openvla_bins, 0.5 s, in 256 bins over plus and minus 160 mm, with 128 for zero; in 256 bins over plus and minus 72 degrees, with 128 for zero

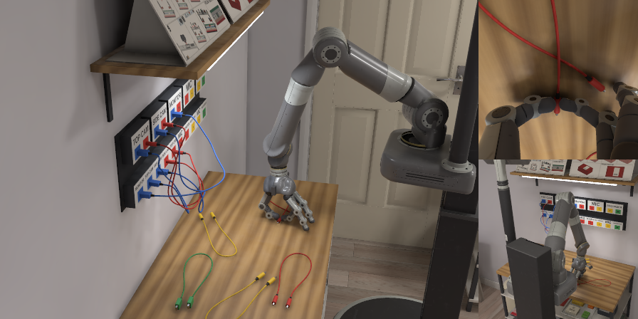R 148 216 2056, 6 94 33, 92 8 -39, 5, tips 0 -16 157, 30 105 170, 0 11 160, -30 103 172. Base. Camera 1852, 1 -91 -42

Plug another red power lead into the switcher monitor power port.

128 128 128 128 128 128 48 128 119 129 128 143 117 128 138 128 128 141 119 128 128 128
